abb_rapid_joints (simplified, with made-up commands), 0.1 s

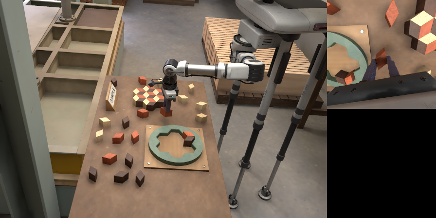R joints -72 108 94 103 74 82 -24, 706 172 90, -1 0 -100, -9 -100 0, 30. Torso joints 615. Base. Camera 1164 1357 1020, -28 -75 -59, -95 29 9
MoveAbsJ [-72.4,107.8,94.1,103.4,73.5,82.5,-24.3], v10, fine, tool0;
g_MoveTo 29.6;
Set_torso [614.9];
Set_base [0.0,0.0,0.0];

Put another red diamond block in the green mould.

MoveAbsJ [-76.3,109.1,91.1,100.7,71.5,85.9,-14.5], v300, fine, tool0;
g_MoveTo 0.0;
Set_base [0.1,0.1,0.0];
